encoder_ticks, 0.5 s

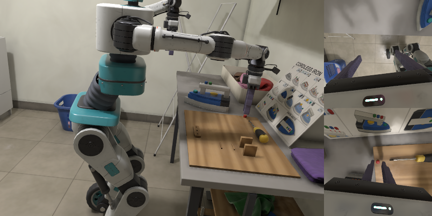R joints 89 9 -98 48 -86 83 -119, 602 -94 44, 0 0 -100, -37 -93 0, 28. L joints 109 85 -82 128 -71 110 -133, 299 356 212, 0 0 -100, 0 -100 0, 128. Torso joints 301. Base. Camera 30 -1151 451, 16 92 -36, 99 -13 10
3057,2145,937,2596,1072,2997,698,28,3292,3013,1110,3510,1238,3294,535,128,301,0,0,2048

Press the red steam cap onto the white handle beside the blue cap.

3036,2139,930,2584,1063,2976,693,0,3292,3013,1110,3510,1238,3294,535,128,301,0,0,2048
